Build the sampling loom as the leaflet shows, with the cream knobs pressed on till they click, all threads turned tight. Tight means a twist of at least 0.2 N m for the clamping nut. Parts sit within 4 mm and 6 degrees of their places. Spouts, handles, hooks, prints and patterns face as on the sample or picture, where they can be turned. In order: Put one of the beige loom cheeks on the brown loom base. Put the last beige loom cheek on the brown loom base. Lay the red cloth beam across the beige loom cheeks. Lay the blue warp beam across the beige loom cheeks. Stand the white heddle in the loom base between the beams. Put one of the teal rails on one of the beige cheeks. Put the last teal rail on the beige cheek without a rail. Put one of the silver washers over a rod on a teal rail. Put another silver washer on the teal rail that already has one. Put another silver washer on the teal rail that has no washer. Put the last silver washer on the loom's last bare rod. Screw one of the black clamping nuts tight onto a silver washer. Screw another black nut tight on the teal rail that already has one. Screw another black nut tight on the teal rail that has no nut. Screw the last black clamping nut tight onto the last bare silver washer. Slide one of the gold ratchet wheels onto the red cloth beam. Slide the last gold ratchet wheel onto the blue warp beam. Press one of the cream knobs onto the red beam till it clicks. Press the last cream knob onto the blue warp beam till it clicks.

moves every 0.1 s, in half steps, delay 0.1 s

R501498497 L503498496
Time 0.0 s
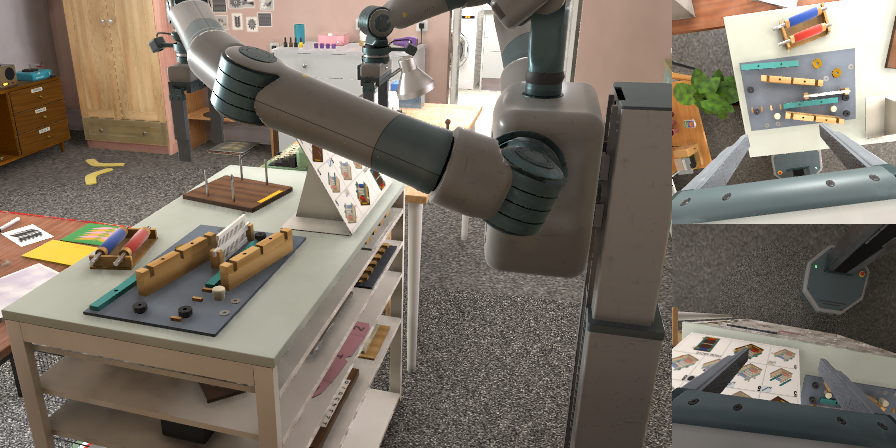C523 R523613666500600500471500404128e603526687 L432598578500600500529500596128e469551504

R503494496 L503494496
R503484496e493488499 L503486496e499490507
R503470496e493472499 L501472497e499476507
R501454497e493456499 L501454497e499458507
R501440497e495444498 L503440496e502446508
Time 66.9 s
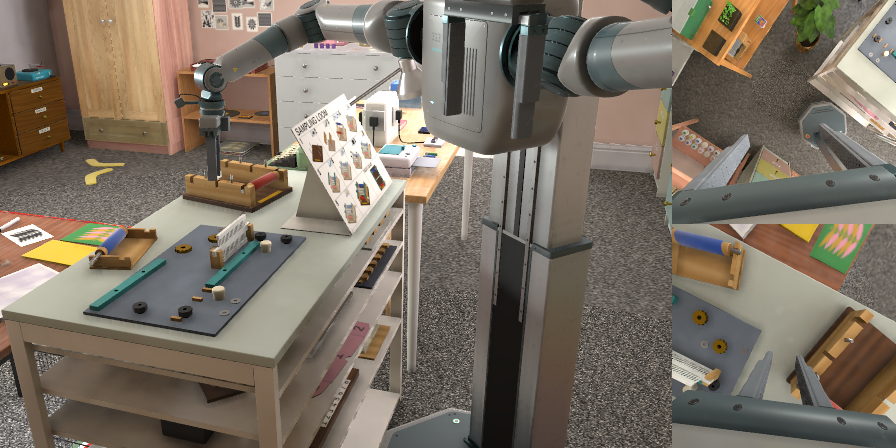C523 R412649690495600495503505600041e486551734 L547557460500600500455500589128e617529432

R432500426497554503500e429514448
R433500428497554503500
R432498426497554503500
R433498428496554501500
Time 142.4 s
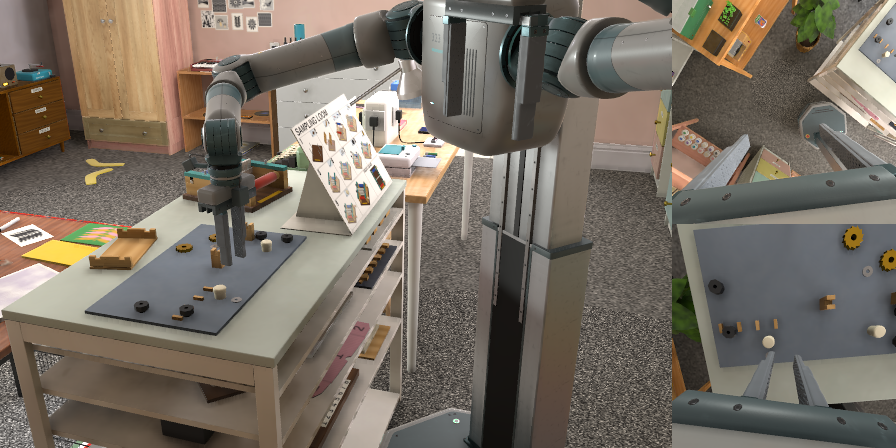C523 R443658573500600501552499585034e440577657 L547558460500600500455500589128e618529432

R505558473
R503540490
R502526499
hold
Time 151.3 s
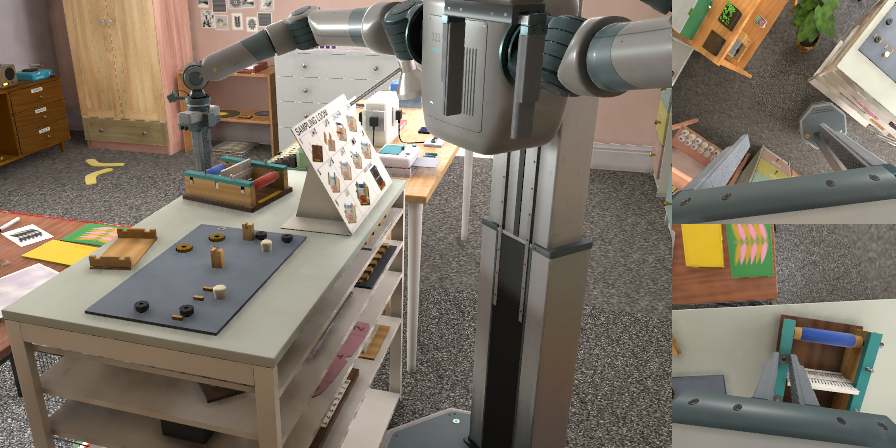C523 R400653721500600500549500587019e480555730 L547557460500600500455500589128e617529432

R504512501
R503514501
R502498499
hold
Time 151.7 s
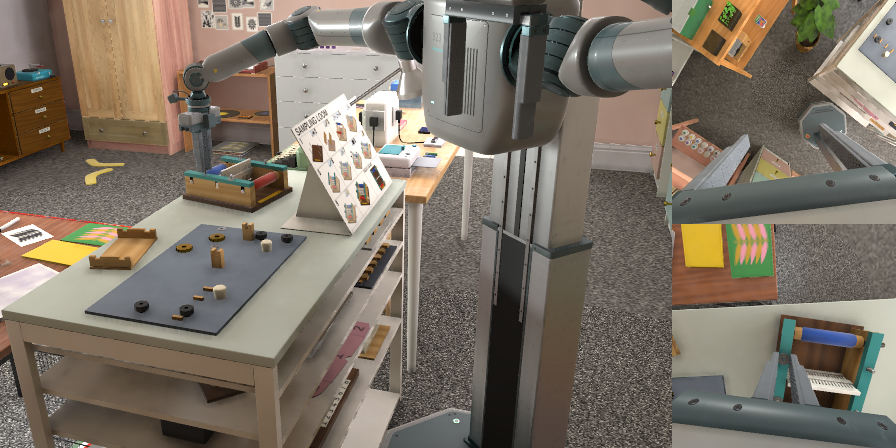C523 R400653721499600500549501587019e480555729 L547557460500600500455500589128e617529432

hold
hold
hold
hold
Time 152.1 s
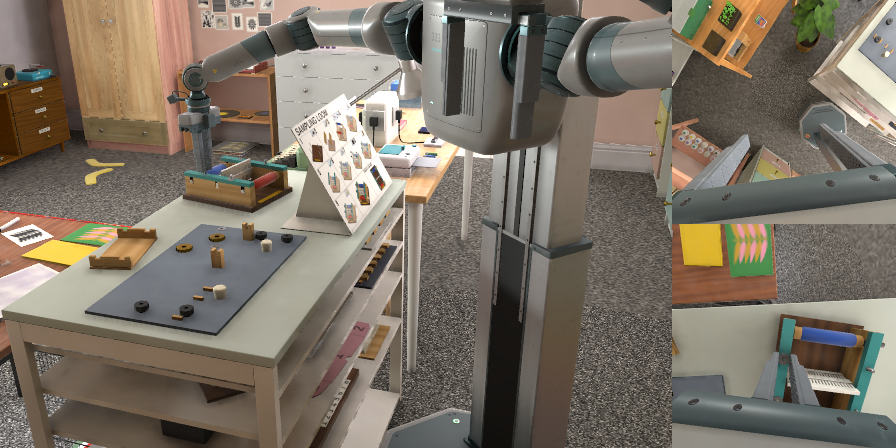C523 R400654721500600500549500587019e480556729 L547557460500600500455500589128e617529432

R502502499
R503506501
hold
R502506499
hold
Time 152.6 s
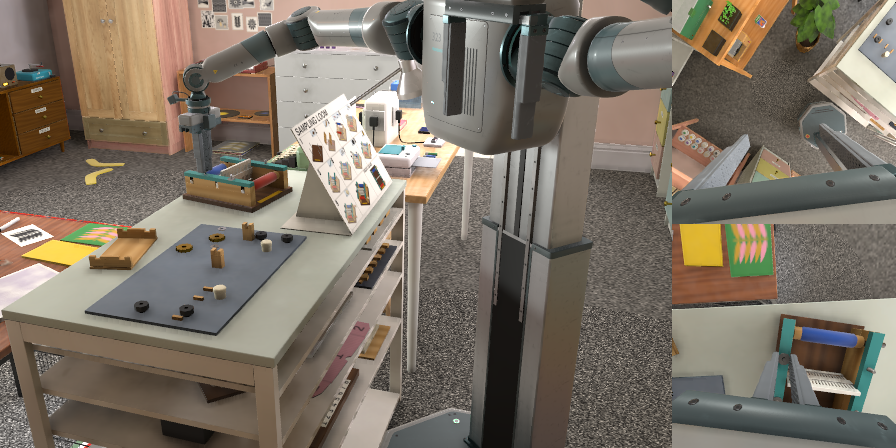C523 R400654721500600500549500587019e480556729 L547557460500600500455500589128e617529432

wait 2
R502498499
R502502499
R502504499
R502508499
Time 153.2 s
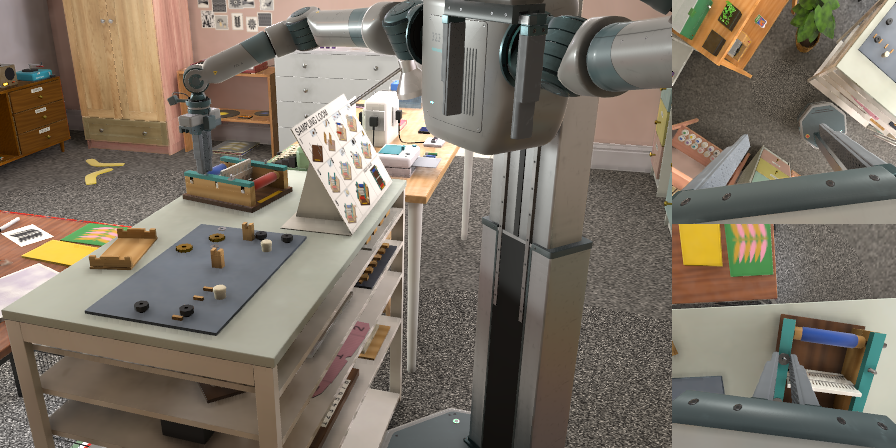C523 R400655721500600500549500587019e480556729 L547557460500600500455500589128e617529432

R502508499
hold
hold
hold
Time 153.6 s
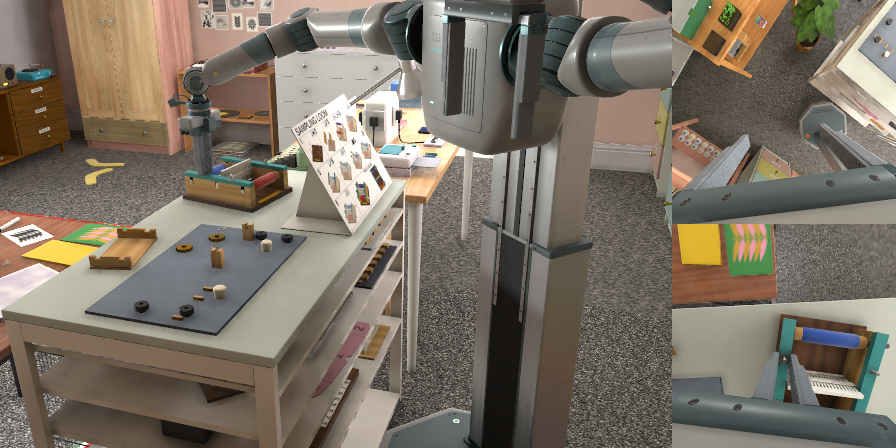C523 R400656721500600500549500587019e479556729 L547557460500600500455500589128e617529432

hold
R502498499500500500515
hold
hold
R503498501
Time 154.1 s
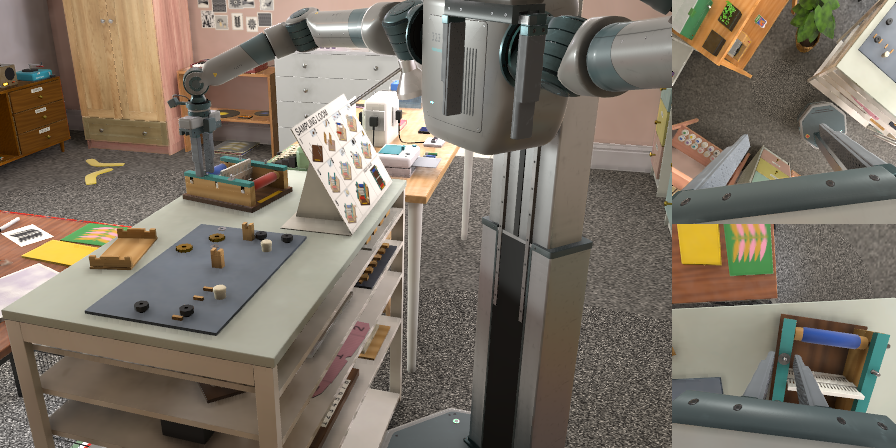C523 R400656721500600500549500587034e479556729 L547557460500600500455500589128e617529432

hold
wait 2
R502478499
R502458495500504500500
R508442470500512500500
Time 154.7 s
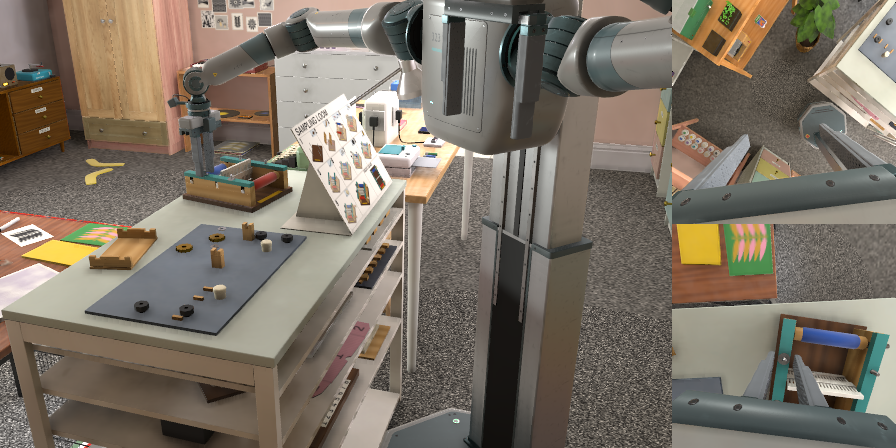C523 R400656721500600500549500587034e479556729 L547557460500600500455500589128e617529432

R518444437500520500500
R527460400500522500500
R533480374500522500500
R534498361500520500500
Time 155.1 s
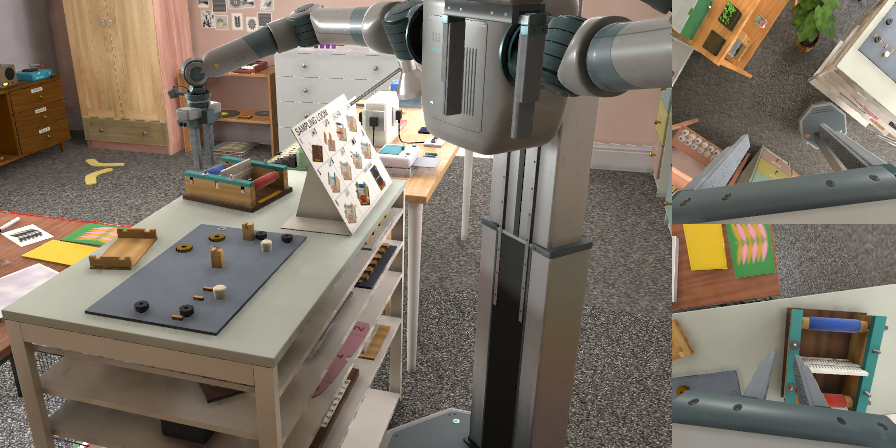C523 R403648712500600500557500582034e482554731 L547557460500600500455500589128e617529432

R535508357500522500500
R535514357500522500500
R536516359497522499500
R538516358497522499500
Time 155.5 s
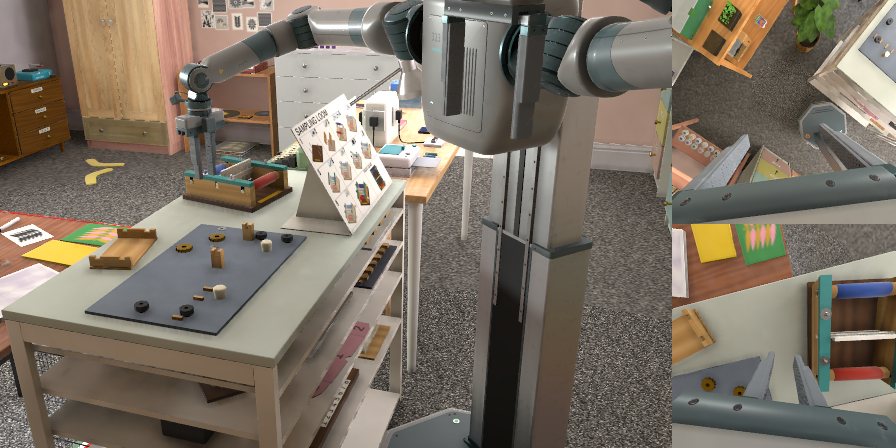C523 R407649691499600501566500575034e480555729 L547557460500600500455500589128e617529432

R537516356497522499500
R537516356500522500500e451522458
R537516356500522500500
R537516356500522500500
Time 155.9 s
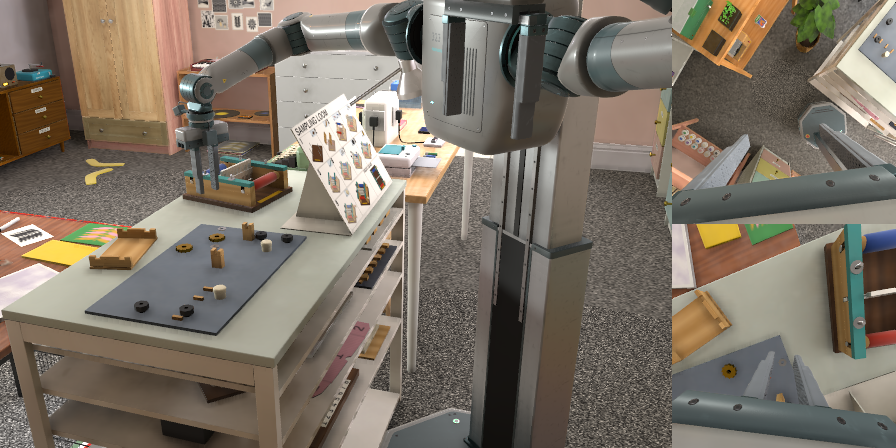C523 R413652669500600500574500567034e474559725 L547557460500600500455500589128e617529432

R536520359500522500500
R535532363500522500500
R532546372497524499500
R526562398497524499500
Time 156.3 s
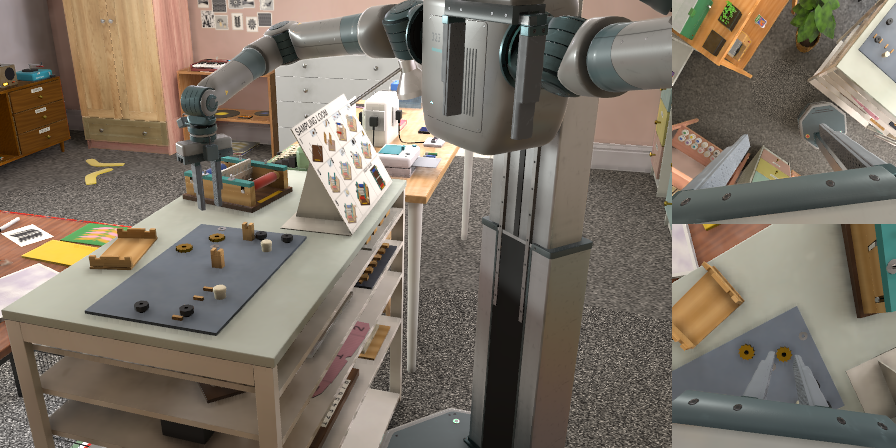C523 R418656647500600501581500558034e465563716 L547557460500600500455500589128e617529432

R519572428498522501500
R513566457500516500500
R508554480500510500500
R504534494
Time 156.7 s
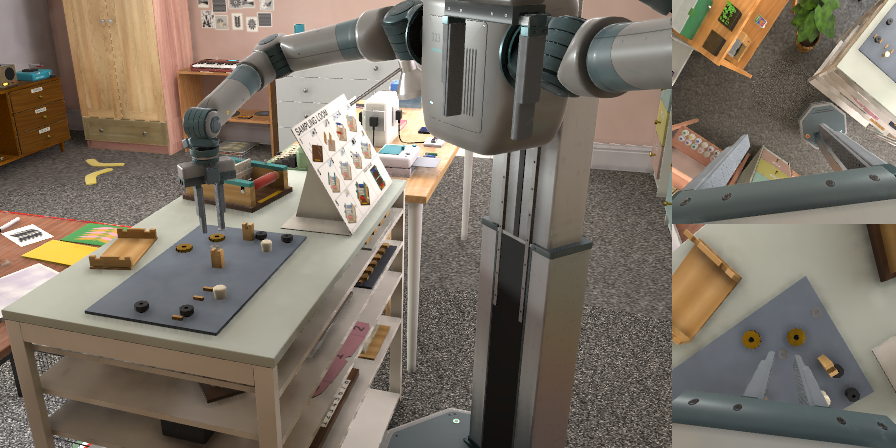C523 R420666636500600500587500549034e460571707 L547557460500600500455500589128e618529432

R504522499
hold
hold
hold
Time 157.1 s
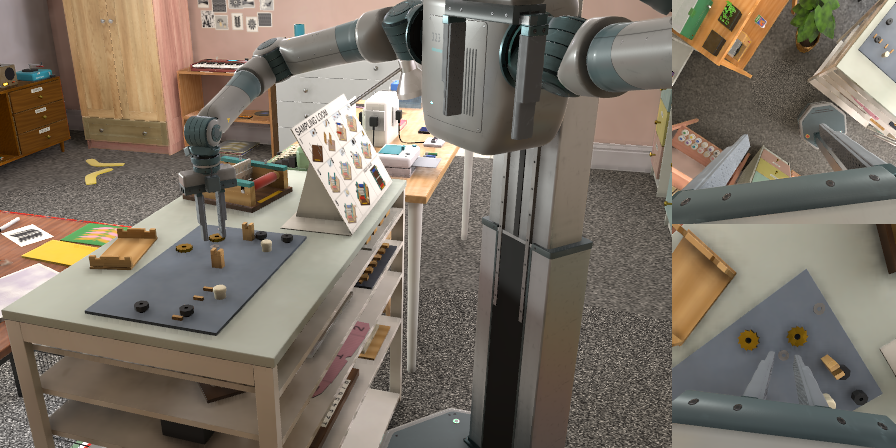C523 R421670635500600500588500547034e459573706 L547557460500600500455500589128e618529432

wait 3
R501500502
hold
hold
R501500502
hold
hold
R502510499
R504522499
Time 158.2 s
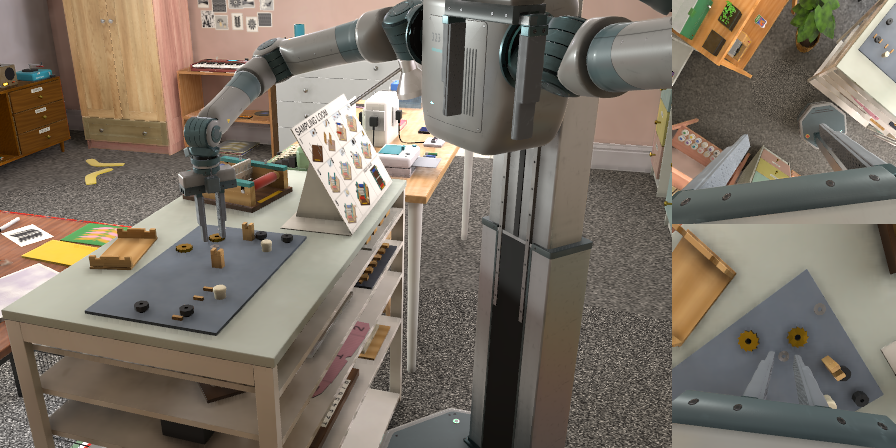C523 R420671636500600500588500548034e459573706 L547557460500600500455500589128e618529432

R504528499
R504528499
R502522499
R502516499
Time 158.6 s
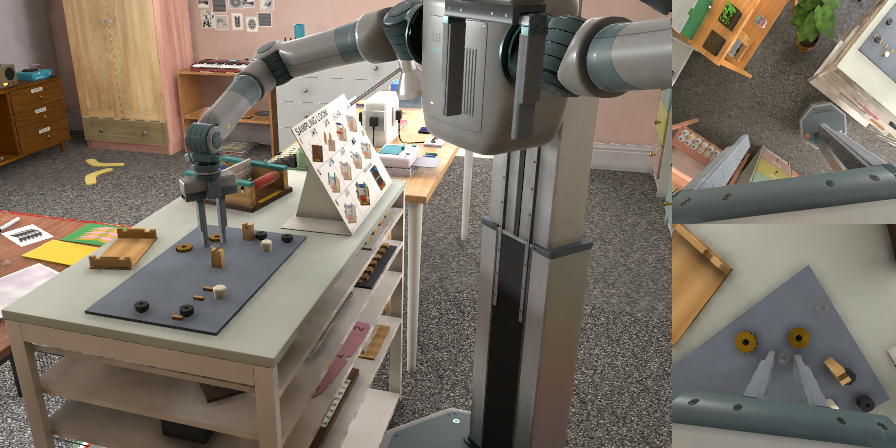C523 R421675635500600500588500548034e459575705 L547557460500600500455500589128e618529432

hold
hold
hold
R503500501500500500466
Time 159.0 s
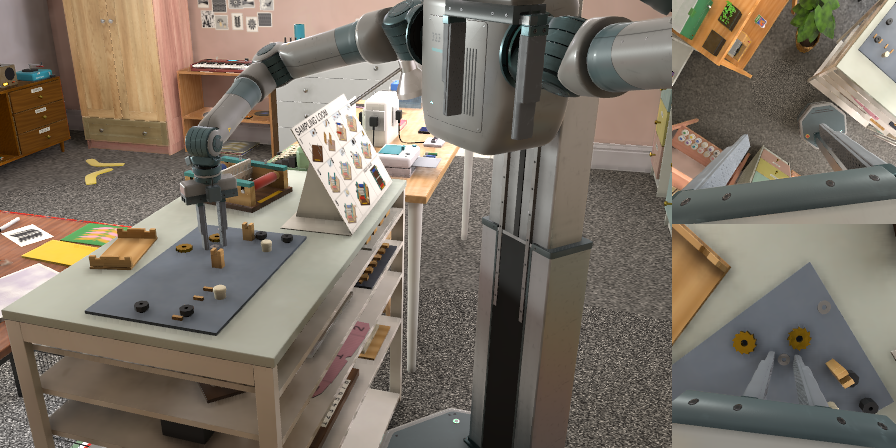C523 R421676635500600500588500547034e459576704 L547557460500600500455500589128e618529432

hold
R503500501
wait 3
R503480501
R504456505500498500500e499476509
